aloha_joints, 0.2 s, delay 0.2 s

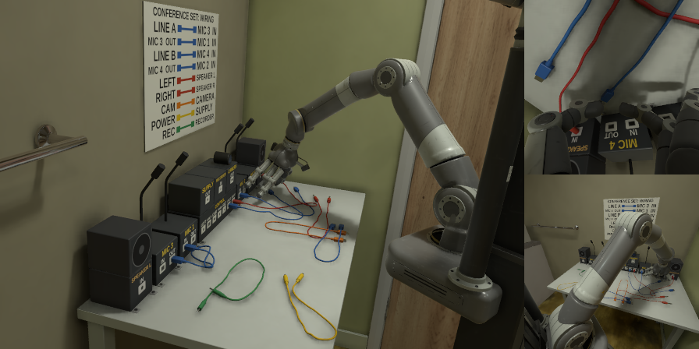R joints 0 36 3 88 -5 43 -119, 758 53 39, 32 11 -94, -27 96 2, 23, tips 0 -24 158, 30 122 159, 0 22 160, -30 125 157. Torso joints 563. Camera -430 1059 574, 74 -60 -30, -61 -79 7
[0.001, 0.635, 0.054, 1.533, -0.087, 0.746, -2.072, 0.15, 0.000, -0.024, 0.158, 0.030, 0.122, 0.159, 0.000, 0.022, 0.160, -0.030, 0.125, 0.157, 0.563]

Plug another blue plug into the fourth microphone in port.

[0.016, 0.666, 0.075, 1.542, -0.077, 0.699, -2.098, 0.16, 0.000, -0.025, 0.158, 0.030, 0.126, 0.156, 0.000, 0.023, 0.160, -0.030, 0.125, 0.156, 0.563]
